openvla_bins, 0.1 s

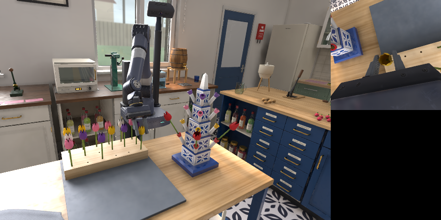R -108 103 899, 23 96 -18, -87 12 -48, 35. Base. Camera 553, 5 -94 -34

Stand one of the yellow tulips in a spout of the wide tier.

128 128 128 128 128 128 65 128 128 128
